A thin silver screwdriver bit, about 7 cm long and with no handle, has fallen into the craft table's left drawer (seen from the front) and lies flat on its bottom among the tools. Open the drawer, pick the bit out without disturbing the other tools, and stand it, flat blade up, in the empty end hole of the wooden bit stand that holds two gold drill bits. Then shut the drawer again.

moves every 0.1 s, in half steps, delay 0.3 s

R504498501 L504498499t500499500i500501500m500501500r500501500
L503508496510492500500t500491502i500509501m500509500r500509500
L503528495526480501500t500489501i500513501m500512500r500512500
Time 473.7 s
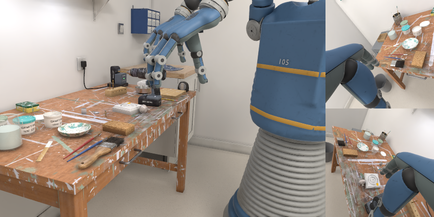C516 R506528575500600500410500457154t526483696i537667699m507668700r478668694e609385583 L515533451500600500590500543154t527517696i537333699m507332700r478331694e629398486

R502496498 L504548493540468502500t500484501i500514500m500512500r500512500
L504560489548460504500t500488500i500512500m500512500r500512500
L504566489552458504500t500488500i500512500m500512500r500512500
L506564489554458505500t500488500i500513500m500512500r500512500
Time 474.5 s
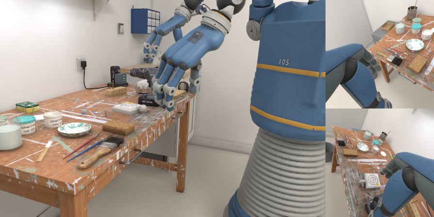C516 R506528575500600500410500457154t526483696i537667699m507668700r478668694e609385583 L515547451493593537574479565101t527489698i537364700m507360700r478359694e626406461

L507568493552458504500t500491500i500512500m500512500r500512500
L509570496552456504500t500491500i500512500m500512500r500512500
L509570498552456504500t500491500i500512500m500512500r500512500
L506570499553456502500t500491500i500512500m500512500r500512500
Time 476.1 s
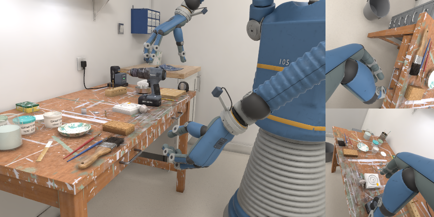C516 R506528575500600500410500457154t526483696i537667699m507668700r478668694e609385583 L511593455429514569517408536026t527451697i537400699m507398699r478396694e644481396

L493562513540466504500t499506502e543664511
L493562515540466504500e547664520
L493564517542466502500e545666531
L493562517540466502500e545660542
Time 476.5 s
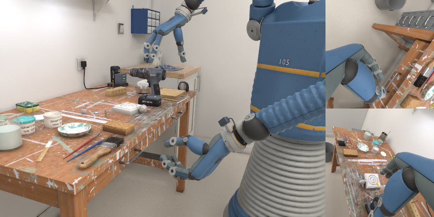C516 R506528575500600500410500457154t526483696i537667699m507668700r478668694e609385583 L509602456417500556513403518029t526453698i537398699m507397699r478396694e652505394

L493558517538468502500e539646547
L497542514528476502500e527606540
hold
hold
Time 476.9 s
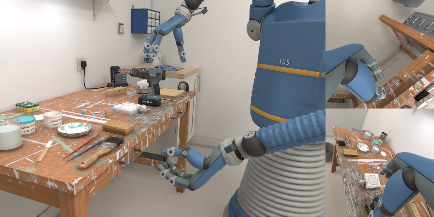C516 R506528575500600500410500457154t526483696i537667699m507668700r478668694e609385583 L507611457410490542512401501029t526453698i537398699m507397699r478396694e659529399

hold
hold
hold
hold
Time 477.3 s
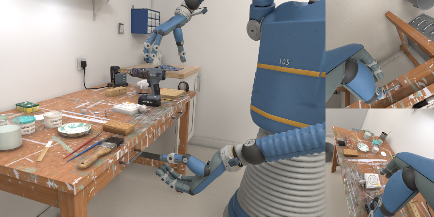C516 R506528575500600500410500457154t526483696i537667699m507668700r478668694e609385583 L507614457407486535513401495029t526453698i537398700m507397699r478396694e662537401

hold
L499494504
L501492506
hold
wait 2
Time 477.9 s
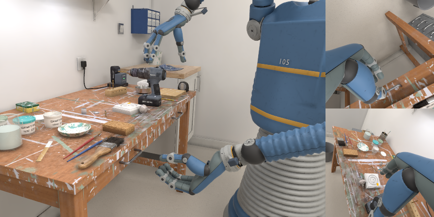C516 R506528575500600500410500457154t526483696i537667699m507668700r478668694e609385583 L507614458407486535513401495029t526453698i537398700m507397699r478396694e662537401

L495496505
L462496515
L425496528
L394496540
L385498544
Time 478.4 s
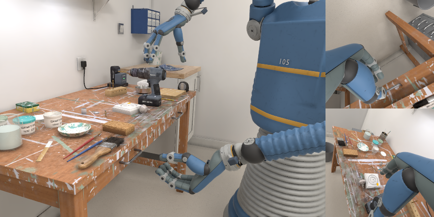C516 R506528575500600500410500457154t526483696i537667699m507668700r478668694e609385583 L506613458407486535512401495029t526453698i537398700m507397699r478396694e660536402

L396498540
L414496534
L431496527
L447496522498498498500
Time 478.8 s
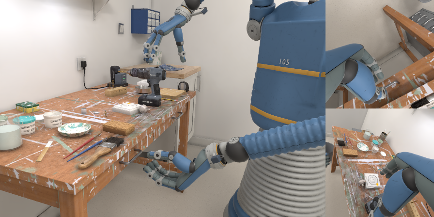C516 R506528575500600500410500457154t526483696i537667699m507668700r478668694e609385583 L491614464408485536514401494029t526453698i537398700m507397699r478396694e645538410

L464494515
hold
hold
hold
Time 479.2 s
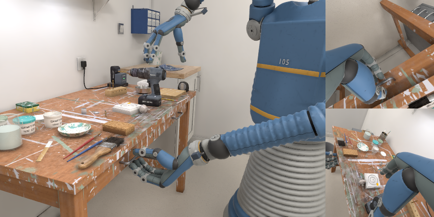C516 R506528575500600500410500457154t526483696i537667699m507668700r478668694e610384583 L479613468408485536514401494029t526453698i537398700m507397699r478396694e636537417

hold
hold
hold
L502498498
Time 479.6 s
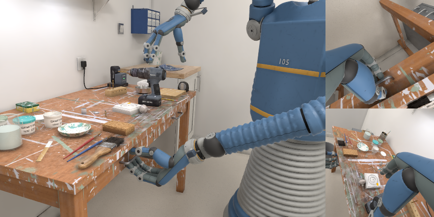C516 R506528575500600500410500457154t526483696i537667699m507668700r478668694e609384583 L478614469407486535513401495029t526453698i537398700m507397699r478396694e635536417

L503498496
hold
hold
hold
hold
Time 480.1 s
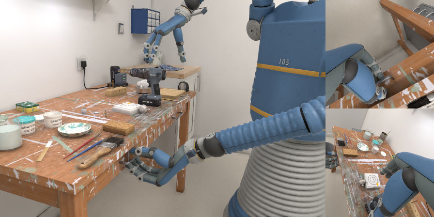C516 R506528575500600500410500457154t526483696i537667699m507668700r478668694e609384583 L478614468407486535513401495029t526453698i537398700m507397699r478396694e635536417

Lt500495500i500504500m500505500r500505500
hold
Lt500495500i500505500m500505500r500505500
Lt500496500i500505500m500505500r500505500
Lt500496500i500505500m500505500r500505500
Lt500496500i500505500m500505500r500505500
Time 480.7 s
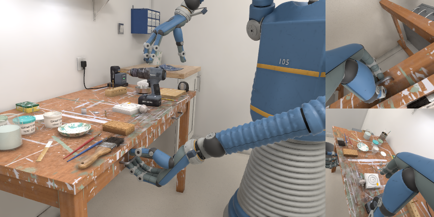C516 R506528575500600500410500457154t526483696i537667699m507668700r478668694e609384583 L478614468407486535513401495020t526448698i537402700m507402700r478401694e635536417

Lt500496500i500505500m500505500r500505500
Lt500496500i500505500m500505500r500505500
Lt500496500i500505500m500501500r500501500
Lt500496500i500505500
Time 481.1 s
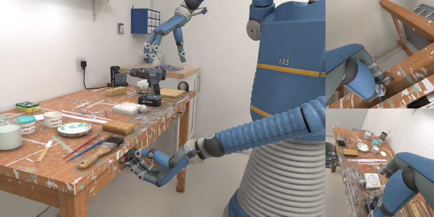C516 R506528575500600500410500457154t526483696i537667699m507668700r478668694e609384583 L478614468407486535513401495010t527444698i537407700m507408700r478406694e635536417

Lt500498499i500502499m500502499r500501499
Lt500494498i500504498m500505499r500502499
Lt501489496i500507497m500506498r500503499
Lt501487496i500508497
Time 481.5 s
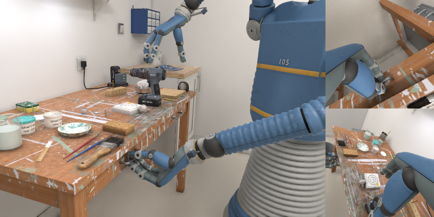C516 R506528575500600500410500457154t526483696i537667699m507668700r478668694e609384583 L478614468407486535513401495004t527440698i537411701m507409700r478408694e635536417

L511496498t501487496i500508497m500505497
L528496491
L553496482i499508497
L581496472
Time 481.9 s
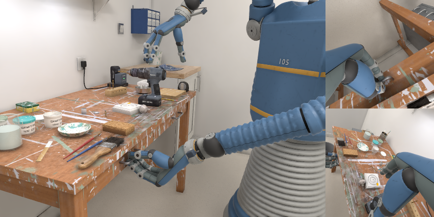C516 R506528575500600500410500457154t526483696i537667699m507668700r478668694e609384583 L478614468407486535513401495000t527438697i537412699m507411700r478408694e635536417

L604496462
L617496456
L624498454
L624498452
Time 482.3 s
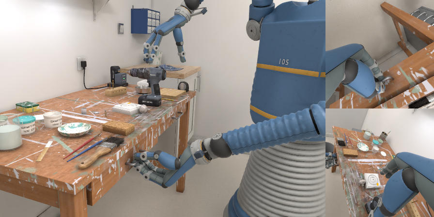C516 R506528575500600500410500457154t526483696i537667699m507668700r478668694e609384584 L487614465407487535512401496000t527438697i537412699m507411700r478408694e643536411

L624498452
L626498452
L626498450
R502498502 L626498450
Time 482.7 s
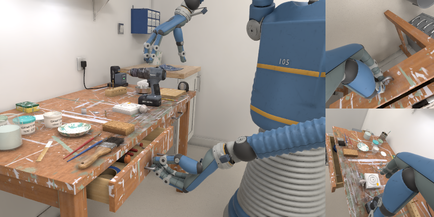C516 R506528575500600500410500457154t526483696i537667699m507668700r478668694e609384584 L506614458407488535512401496000t527438697i537412699m507411699r478408694e660536402

L624496450
L623496449
L614498452
L599496457
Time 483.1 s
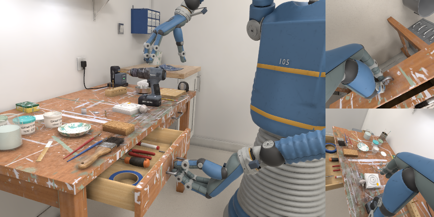C516 R506528575500600500410500457154t526483696i537667699m507668700r478668694e609384584 L525614451407487535512401495000t526438697i537412699m507411699r478408694e679535396

L574496466
L545498479
L523498488t502490497r501504499
L511500496
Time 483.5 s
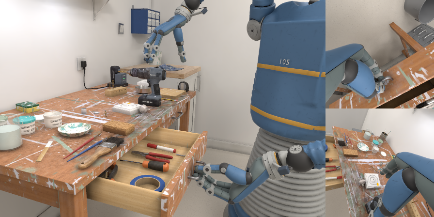C516 R506528575500600500410500457154t526483696i537667699m507668700r478668694e609385584 L541613444407487535512401495000t526436697i537414699m507413698r478409694e696534393

Lm500502500
Lr500503499
hold
L502496502i500506498
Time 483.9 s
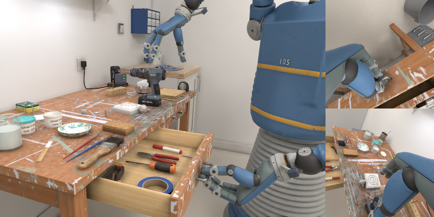C516 R506528575500600500410500457154t526483696i537667699m507668700r478668694e609385583 L543613443407486535513401495000t526435696i537415698m507414698r479410694e699534393

R502498502 Lr500504499
hold
hold
L502496502r500504498
hold
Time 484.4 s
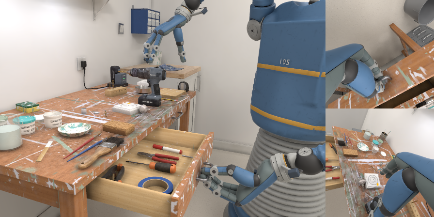C516 R506528575500600500410500457154t526483696i537667699m507668700r478668694e609385583 L543613444407486535513401495000t526435696i537415698m507415698r478411694e699535393

hold
Lm500501499r501503499
hold
Lt501496499i500503499m500501500r500502499
Lt500501500i500499500m500500501r499500500
Lt500502500i500498500m500498500r500499500
Lt500503500i500497500m500497500r500497500
Lt500504500i500497500m500495500r500496500
Lt500508500i500493500m500490500r500494499
Lt500511501i500489501m500487501r500490500
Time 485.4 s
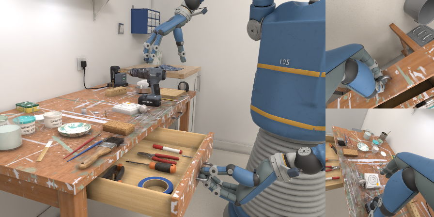C516 R506528575500600500410500457154t526483696i537667699m507668700r478668694e609385583 L543613444407486535513401495000t526436696i537413699m507414698r478409694e699534393

Lt500510501i500490501r500492500
hold
Lt500503501i500497501
R502480502e500492518 L511498498t500502501i500497501
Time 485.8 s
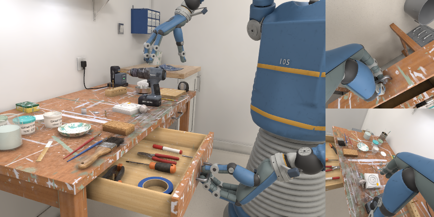C516 R506528575500600500410500457154t526483696i537667699m507668700r478668694e609385583 L543613444407486535513401495017t526446697i537404699m507402699r478401693e699534393

R502442502e527478538 L535500487m500499500
R502418502e544476533 L562500478
R501430504e537484518 L579498471
L575498474i500501500
